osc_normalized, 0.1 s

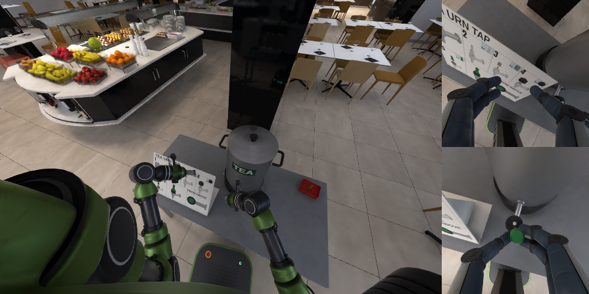R 389 0 236, 42 1 -91, 17 -98 7, 8, tips 0 -12 145, 12 14 147, -12 11 146. L 408 262 340, 43 -6 -90, 26 -95 19, 47, tips 0 33 145, 12 -32 147, -12 -32 147. Base. Camera 106 17 991, 61 14 -78, 22 -98 0

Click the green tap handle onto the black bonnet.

[0.039, 0.009, -0.007, 0.003, -0.013, 0.007, 1.00, 0.000, 0.000, 0.000, 0.000, 0.000, 0.000, 0.000, 0.000, 0.000, 0.000, 0.000, 0.000, 0.000, 0.000, 0.000, 0.25, 0.000, 0.000, 0.000, 0.000, 0.000, 0.000, 0.000, 0.000, 0.000, 0.000, 0.000, 0.000]
